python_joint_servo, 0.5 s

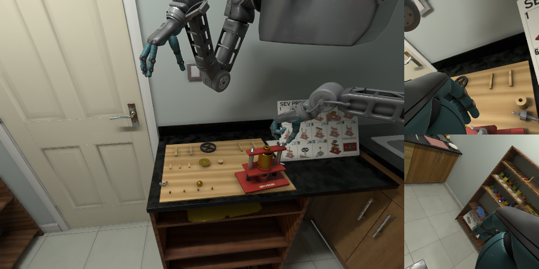R joints 10 11 -9 144 7 -115 16, 412 -205 1342, 0 0 -100, 100 0 0, 96, tips 15 -12 123, 21 106 124, 4 106 125, -13 107 122. L joints -5 51 -78 137 9 -50 -7, 64 32 1078, -1 1 -100, -5 100 1, 27, tips 15 -26 124, 24 -68 125, 6 -67 125, -10 -40 66. Torso joints 684. Base. Camera 669 349 1465, -49 -70 -51, -81 58 -2
right.servo_j([0.170, 0.199, -0.152, 2.510, 0.117, -2.006, 0.277])
right.gripper.move(0.096)
right.move_thumb(0.015, -0.012, 0.123)
right.move_index(0.021, 0.106, 0.124)
right.move_middle(0.004, 0.106, 0.125)
right.move_ring(-0.013, 0.107, 0.122)
left.servo_j([-0.087, 0.885, -1.362, 2.385, 0.160, -0.866, -0.118])
left.gripper.move(0.027)
left.move_thumb(0.015, -0.026, 0.124)
left.move_index(0.024, -0.068, 0.125)
left.move_middle(0.006, -0.067, 0.125)
left.move_ring(-0.010, -0.040, 0.066)
torso.move(0.684)
base.move(0.000, 0.000, 0.000)

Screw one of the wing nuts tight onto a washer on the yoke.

right.servo_j([0.171, 0.200, -0.153, 2.510, 0.116, -2.006, 0.277])
left.servo_j([-0.765, 0.616, -1.058, 2.309, -0.895, -0.985, 0.884])
left.move_index(0.024, -0.067, 0.125)
